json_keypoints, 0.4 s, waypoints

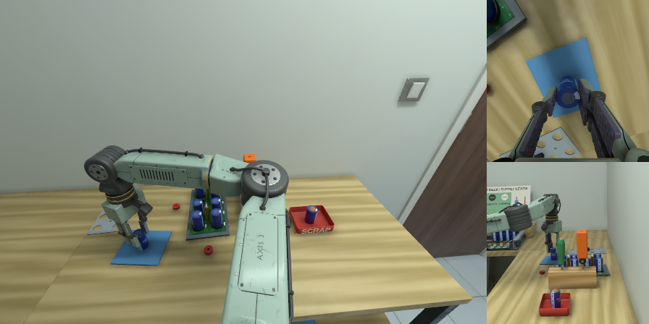R 704 172 63, 0 0 -100, -79 61 0, 34. Base. Camera 243 -24 553, 82 -23 -52, -27 -96 0
{"arm": {"points": [703.6, 172.3, 183.4, 724.9, 155.6, 63.5, 682.6, 188.4, 63.3]}, "base": [0.0, 0.0, 0.000]}

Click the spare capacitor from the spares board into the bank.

{"arm": {"points": [711.6, 161.2, 257.7, 730.3, 149.4, 137.8, 693.3, 172.8, 137.7]}, "base": [-0.1, 0.0, 0.000]}
